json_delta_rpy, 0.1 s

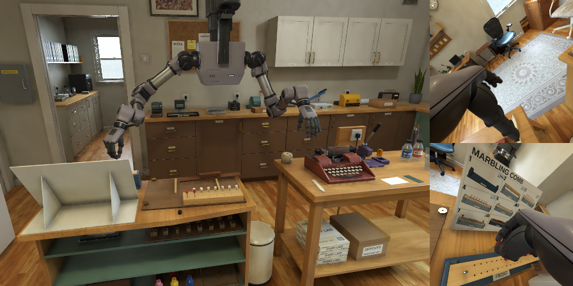R 422 -605 1038, 0 0 -100, 83 -56 0, 3, tips 15 38 124, 21 58 125, 5 54 125, -12 43 56, -28 40 51. L 488 350 1125, 0 0 -100, -100 0 0, 96, tips 15 12 123, 26 -105 124, 5 -106 125, -16 -106 122, -40 -102 103. Base. Camera 1685 -349 1478, -94 17 -30, 18 98 -1

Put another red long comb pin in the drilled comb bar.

{"right": {"position": {"x": -7.1, "y": -13.3, "z": -5.2}, "rotation": {"roll": 0.1, "pitch": -0.1, "yaw": -1.9}, "grip": 0.00}}
